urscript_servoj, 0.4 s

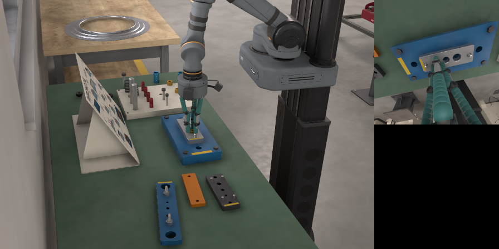R joints -84 91 45 126 -3 11 -45, 372 117 68, -1 0 -100, 57 -82 0, 15. Torso joints 851. Base. Camera 685 1518 879, -18 -86 -48, -98 20 1
servoj([-1.4638, 1.5961, 0.7799, 2.1976, -0.0451, 0.1959, -0.7902])
rq_move(226)
set_torso([0.851])
set_base([0.000, 0.000, 0.0000])

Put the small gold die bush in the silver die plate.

servoj([-1.4646, 1.5968, 0.7808, 2.1978, -0.0443, 0.1928, -0.7898])
rq_move(196)
